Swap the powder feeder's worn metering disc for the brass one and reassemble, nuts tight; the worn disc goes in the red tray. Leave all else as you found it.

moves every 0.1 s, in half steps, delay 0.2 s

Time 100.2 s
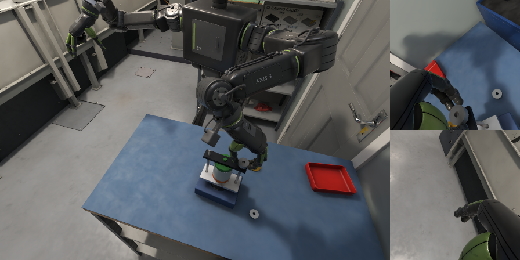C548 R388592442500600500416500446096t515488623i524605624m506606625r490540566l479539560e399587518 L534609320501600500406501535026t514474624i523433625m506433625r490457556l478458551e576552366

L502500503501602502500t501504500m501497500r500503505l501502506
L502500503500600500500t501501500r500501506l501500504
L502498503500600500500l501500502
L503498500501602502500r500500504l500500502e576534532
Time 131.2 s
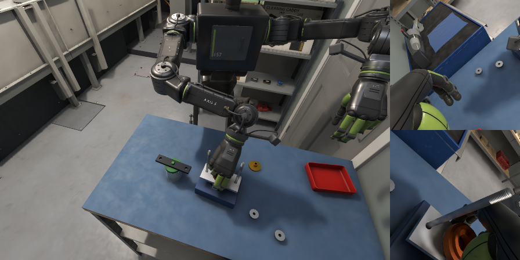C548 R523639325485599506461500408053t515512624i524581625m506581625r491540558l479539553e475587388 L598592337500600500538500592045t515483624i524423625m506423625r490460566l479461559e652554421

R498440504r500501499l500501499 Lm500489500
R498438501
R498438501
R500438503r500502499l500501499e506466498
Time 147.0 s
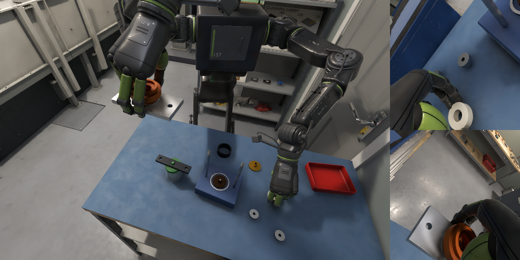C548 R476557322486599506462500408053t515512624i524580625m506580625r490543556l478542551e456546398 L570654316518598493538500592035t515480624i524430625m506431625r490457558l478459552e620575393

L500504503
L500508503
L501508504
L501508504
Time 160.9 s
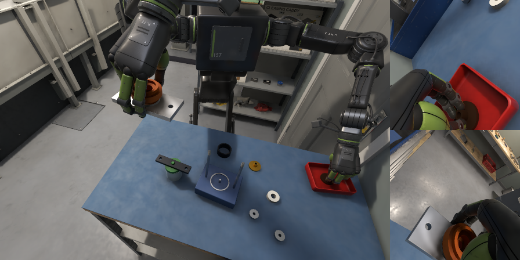C548 R476557321485599506462500408053t515512624i524580625m505580625r490543556l478542551e456546397 L626653334517598492538500592007t514467625i523442625m506446625r490457556l478458551e657573422

Rt500516498i500494500m500492499
Lt500492497m500504498
Lt500496499i500502499m500502499
Lt500501500i500499500m500499500
Lt500502500i500497500m500497500
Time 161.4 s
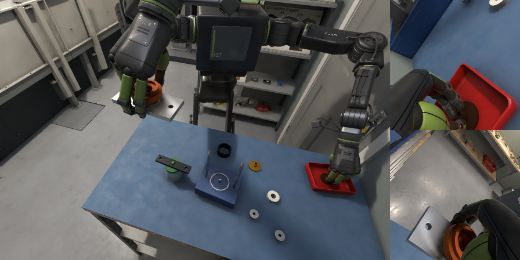C548 R476557321485599506462500408053t514512624i524580626m506580625r490543556l478542551e456546397 L626653334517598492538500592008t514467624i523442625m506446625r490457556l478458551e657573422

Lt500504500i500495500m500495500
Lt500512500i500486501m500483500r500501502l500501501
Lt501513500i500485501m500479500r500502506l501502505
Lt501510500i500490501m500485500r500501504l500501503
Lt501504500i500496500m500494500r500503504l501502505
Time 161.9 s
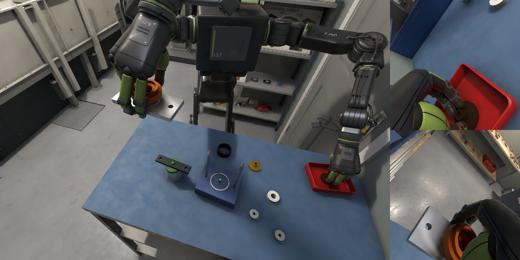C548 R476557322485599506462500408053t514512624i524580626m506580625r490543556l478542551e456546397 L626653334517598492538500592019t514472625i523436625m506440625r490457557l478458551e657573423

Lr500502504l500500503
Lm500501500
Ll500500502
Lr500499502
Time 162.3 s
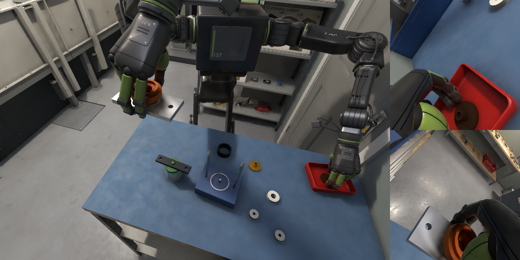C548 R476557321485599506462500408053t514512624i524580626m506580625r490543556l478542551e456546397 L626653334517598492538500592041t515481625i523426626m506425625r490460563l478460557e657573423

hold
Ll501500501
L498486501
L497470502l500501501
L479462508
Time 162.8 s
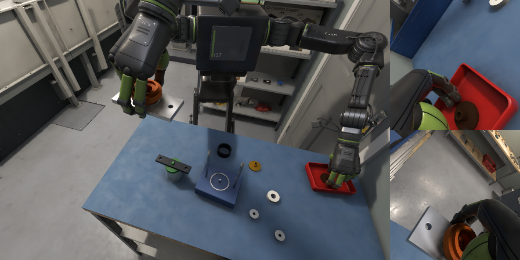C548 R476557321485599506462500408053t514512624i524580626m506580625r490543556l478542551e456546397 L626653334517598493538500592041t515481625i523426626m506426625r490460566l479460559e657573423

L452466512
L427476517
Rt501515498i499493499m500491498 L407488521e479492471
L398494523e471490462
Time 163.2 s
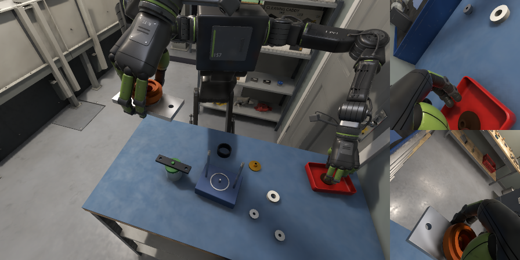C548 R477557322485599506462500408053t514512624i524580626m506580625r490543556l478542551e456546397 L620646335517598492538501592041t515481625i523426626m506426625r490460566l478461560e657571423

L397498524
L400498524
L400494524
L400496524
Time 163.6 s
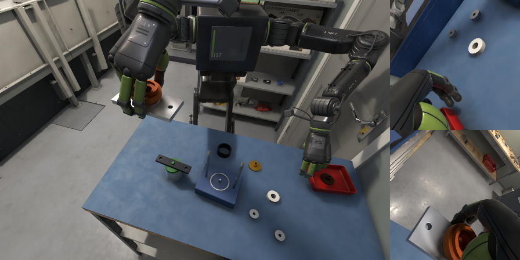C548 R476557321485599506462500408053t515512624i524580625m506580625r490543556l478542551e456547397 L598645340518598492538500592041t515481625i523426626m506426625r490460566l478461560e652569416

L401496523e445496450
L401496523
L401496523
L419506520
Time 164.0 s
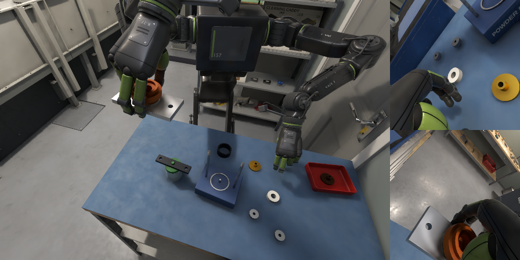C548 R476557321485599506462500408053t515512624i524580625m506580625r490543556l478542551e456547398 L576645344518598492538500592041t515481625i523426626m506426625r490460566l478461560e642570407

L444516515
L470514509
L489506505
hold
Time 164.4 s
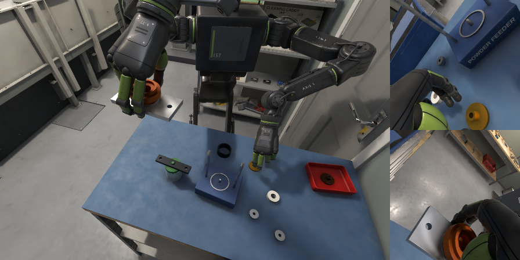C548 R476557321486599506462500408053t515512624i524580625m506580625r490543556l478542551e456547398 L561647348518598493538500592041t515481625i523425626m506426625r490460566l478461560e631572398

hold
hold
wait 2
L504498502
hold
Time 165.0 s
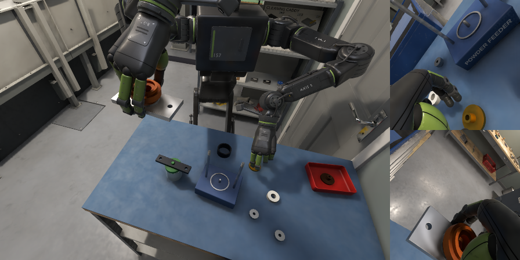C548 R476557322486599506462500408053t515512624i524580625m506580625r490543556l478542551e456547398 L560648348517598492538500592041t515481625i523425626m506426625r490460566l478461560e630573397

hold
hold
L501504502t500494500i500506500m500505500
L500512500e495502496
L500518500t500494500i500506500m500505500
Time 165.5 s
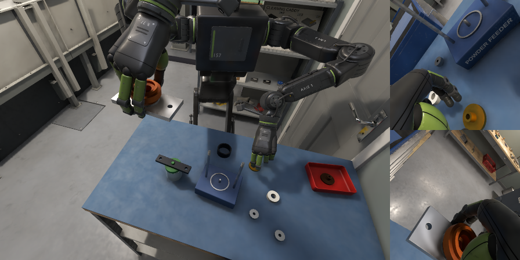C548 R476557322485599506462500408053t515512624i524580625m506580625r490543556l478542551e456547398 L560648348517598492538500592041t515481625i523425626m506426625r490460566l478461560e630573398

L500518500t500497499i500502499m500501499
L501518502t500493498i500504499m500504499r500500498l501499498
L501512502t500498500i500502500m500501500r499500500l501500500
L502508503t500495499i500503500m500503500r500500499l501500499
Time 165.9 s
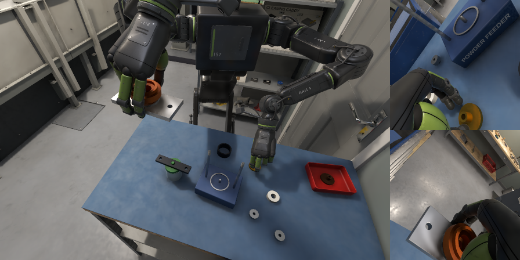C548 R476557321485599506462500408053t515512624i524580625m506580625r490543556l478542551e456546397 L560651347517598493538500592029t515475625i523432625m506431625r490460566l478461560e629574397

L502504503t500492498i500504499m500504499r500500497l500500497
Lt500502500i500499500m501500500r500500501l500500501
Ll500500501
Lt499507502r500500502
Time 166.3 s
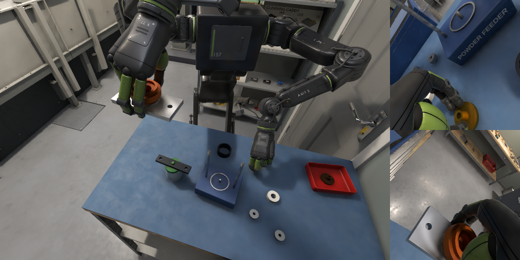C548 R476557322485599506462500408053t515512624i524580625m506580625r490543556l478542551e456546397 L561654347517598492538500592020t516469623i523435625m506434625r490460565l479461558e629576397

L500498503m500499501r500500501
Lt500496500i500504500m499504500
Lt500494500
Lt500494500i500504500m500505500
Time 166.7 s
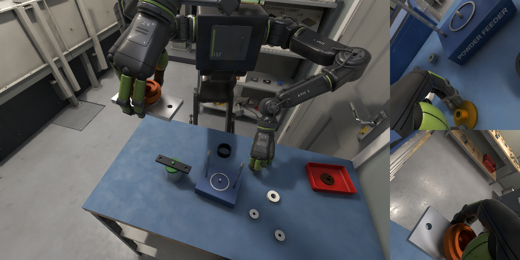C548 R476557321486599506462500408053t515512624i524580625m506580625r490543556l478542551e456546397 L561654347517598492538500592026t515474625i523433625m507433625r490460566l479461559e629576397

Lt500496500i500504500m500504500
Lt500496500i500504500m500504500
Lt500496500i500504500m500505500
Lt500498500i500505500m500505500
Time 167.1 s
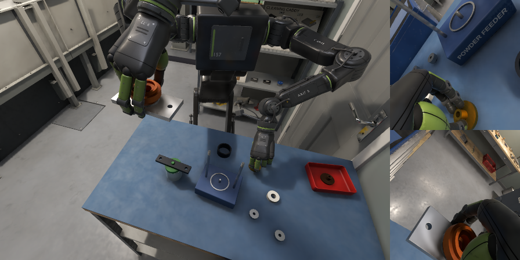C548 R476557321485599506462500408053t515512624i524580625m506580625r490543556l478542551e456546397 L561654347517598492538500592014t515468624i523439625m506439625r490460566l479461559e629576397

Lt500501500i501500500m500505500
Lt500496499i500501499m500501499
Lt501490497i499502498m500501498r500500498l500500499
Lt501488497i499504499m500501498r500500497l501500497
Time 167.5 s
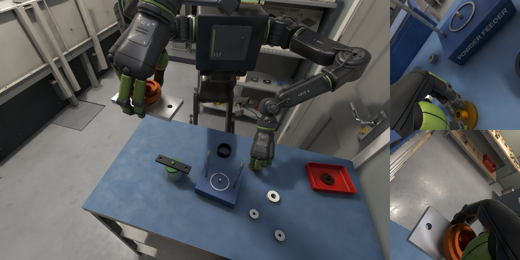C548 R476557321486599506462500408053t515512624i524580625m506580625r490543556l478542551e456546397 L561654347517598492538500592011t515468625i524441626m506443626r490460566l479461559e629576397

Lt501492498i499503499
Li499505499m500504499r500500497
Lr500500497l501500497
Lt500493498
Lr500500497
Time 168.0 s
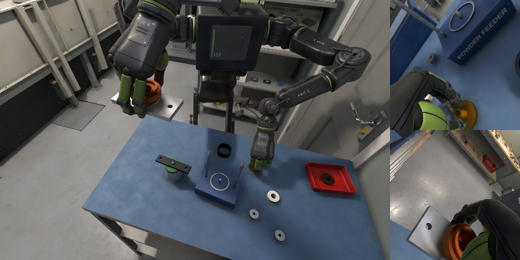C548 R476557322485599506462500408053t515512624i524580625m506580625r490543556l478542551e456546397 L561654348517598492538500592009t515465624i524440625m506442625r490460563l479461557e629576397

L501498502r500500497l500499498
hold
Lr500499498l500499498
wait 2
L490472500r499499499l500499499
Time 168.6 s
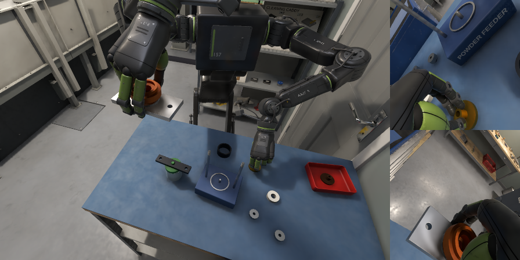C548 R476557322486599506462500408053t515512624i524580625m506580625r490543556l478542551e456546397 L561654347517598492538500592009t515465624i524441625m506442625r490460558l479460552e629576397

L473448497
L441440490e453468479
L415446484t501491497i499505498r500499499e428472470
L403448480t501490497i499506498m500504498l500499500e412476469
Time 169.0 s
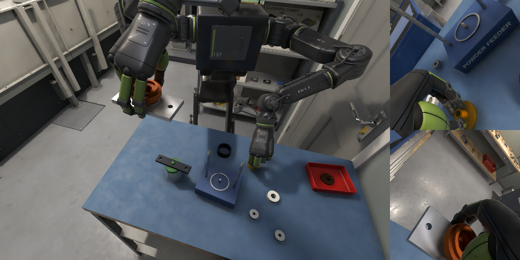C548 R476557321485599506462500408053t515512624i524580625m506580625r490543556l478542551e456546397 L557647346517598492538500592009t515465624i524441625m506442625r490459557l479459551e628573396

L403448480t501489497m500505498r500498499e414482475
L410452473e413486481
L419462462e416496486
L438474441e424506490
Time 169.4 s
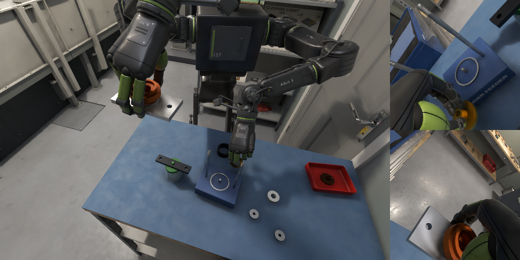C548 R476557321486599506462500408053t515512624i524580625m506580625r490543556l478542551e456547398 L533636341518598493538500592008t515464624i524441625m507442625r490457556l478458551e606567389

L459490428e434520493
L479512439e451528496
L492526461498502501500e469526497
L500518483e487518499
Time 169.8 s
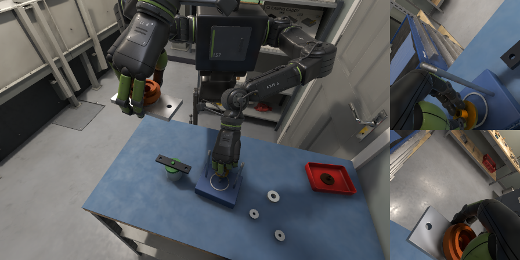C548 R476557321486599506462500408053t515512624i524580625m506580625r490543556l478542551e456546398 L523633328518598493538499592008t515464624i524441625m507442625r490457556l478458551e594568388

hold
L502498503
hold
hold
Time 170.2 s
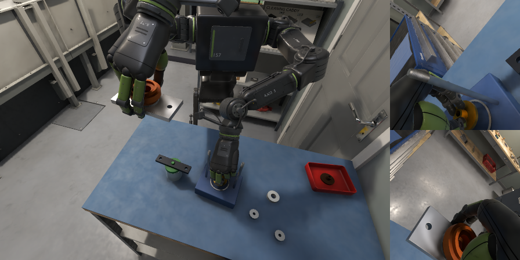C548 R476557321486599506462500408053t515512624i524580625m506580625r490543556l478542551e456546398 L522637324517598493539500592008t515464624i524441625m507442625r490457556l478458551e590572387

L502500503
Rt502516498 L503502505
L505502507
L505502507
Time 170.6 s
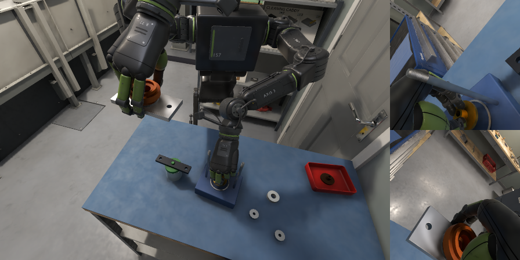C548 R476557321486599506462500408053t515512624i524580625m506580625r490543556l478542551e456546398 L522637324517598492539500592008t515464624i524441625m507442625r490457556l478458551e590572387

L503502505
L502502503
L502504503
L502504503
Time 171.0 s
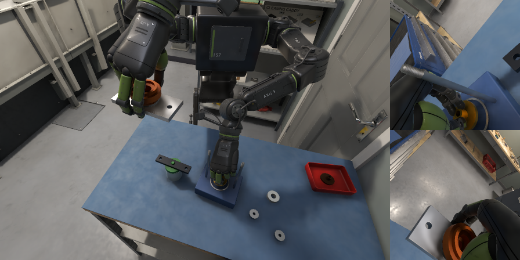C548 R476557321486599506462500408053t516512624i524580625m506580625r490543556l478542551e456546398 L522638325517598492539500592008t515464624i524441625m507442625r490457556l478458551e590572387

L502506503
L504506502
Rt499516498 L504508502
L502508503
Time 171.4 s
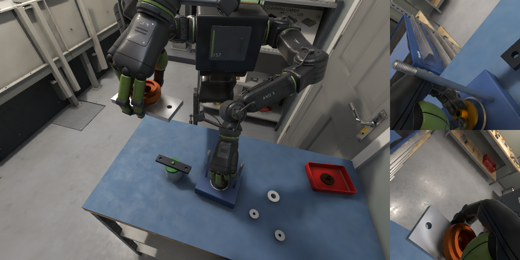C548 R476557321486599506462500408053t516512624i524580625m506580625r490543556l478542551e456546398 L523640325517598493539500592008t515464624i524441625m507442625r490457556l478458551e590573387

L502508503
L502508503
hold
L502500503
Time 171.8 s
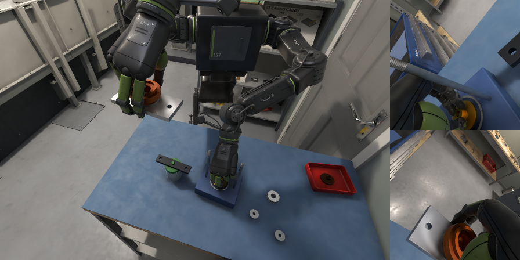C548 R476557321486599506462500408053t515512624i523580625m506580625r490543556l478542551e456546398 L523642325517598493539500592008t515464625i524441625m507442625r490457556l478458551e590575387

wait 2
Lt501493498i499504499m499503499
Lt500498500i500501500m500501500
Lt500502500i500498500m500498500
Lt500504500i500496500m501496500
Lt500507500i500493500m500493500r500500501l500500501
Lt500519499i501480499m500480499r500502503l500502503
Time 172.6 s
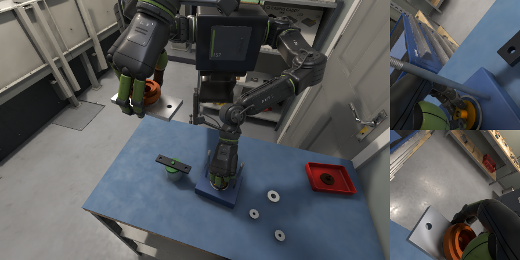C548 R476557321486599506462500408053t515512624i523580625m506580625r490543556l478542551e456546398 L523643325517598492539500592012t515467625i524439625m507440625r490457556l478458551e590575387

Lt500528500i500467499m500471500r500503504l501503504
Li500463497m500476500r500502506l500501504
L503498500i499483499r500501504l500500502
Li499500501l500500502
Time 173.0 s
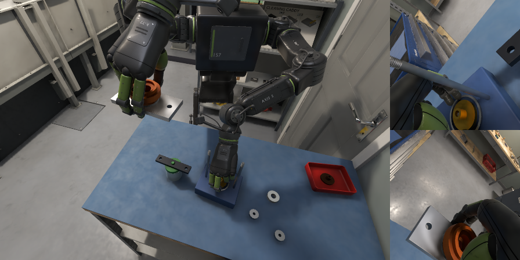C548 R476557322486599506462500408053t515512624i523580625m506580625r490543556l478542551e456546398 L523643325517598492539500592057t515487625i524415625m507417625r490459560l478460554e590575387

Li500508502r500500502
Li500506501r500500502l500500502
Lr500500502
Lr500500502l501500502
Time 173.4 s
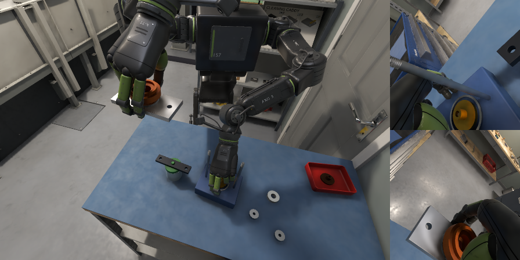C548 R476557321486599506462500408053t515512624i523580625m506580625r490543556l478542551e456546398 L523643325517598493539500592073t515496625i524408625m507410625r490460564l478460557e590576387

L502492503l501500501
L502478503
L505468511l500501501
L513472540
L526480565e544472503
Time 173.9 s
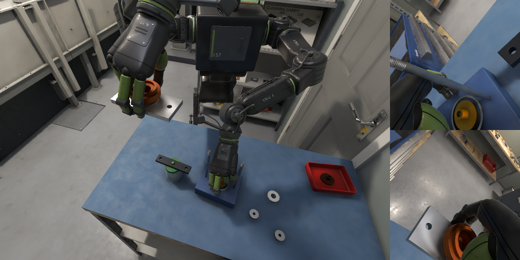C548 R476557321486599506462500408053t515512624i523580625m506580625r490543556l478542551e456546398 L523640325517598492539500592072t515497625i524410625m507410625r490460566l479460559e591573387

L541490576e555476505
L560496571e569480510
L586498545
L606502518
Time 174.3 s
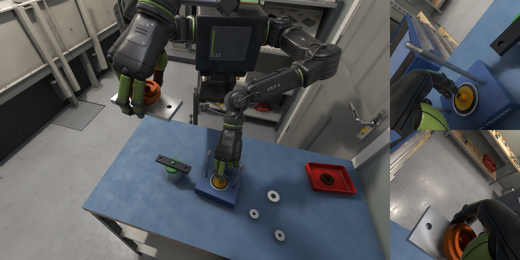C548 R476557322486599506462500408053t515512624i523580625m506580625r490543556l478542551e456546398 L528637336517598492539501592072t515497625i524410625m507410625r490460566l478461560e600569388

L610504496
L605508475e573502527
L590514451502498499500e548506520
L574516431e520512508
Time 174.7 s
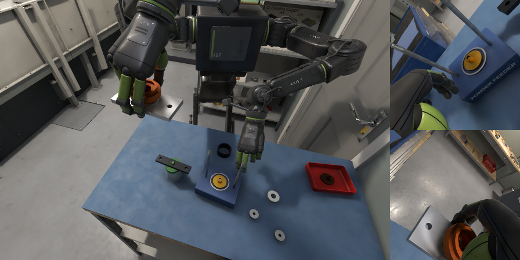C548 R476557321486599506462500408053t515512624i523580625m506580625r490543556l478542551e456546397 L551638341517598492539501592072t515497625i524410625m507410625r490460566l478461560e623568395

L559522417e498520497
L543524416e483526490
L530528435e475530486
L517528458498500501500e481526491
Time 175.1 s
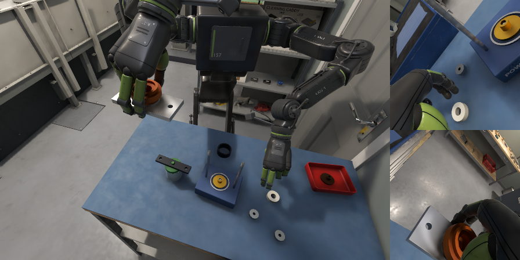C548 R476557322485599506462500408053t515512624i523580625m506580625r490543556l478542551e456546398 L565642327518598493538500592072t515497625i524410625m507410625r490460566l478461560e626570396

L507516483
hold
hold
hold
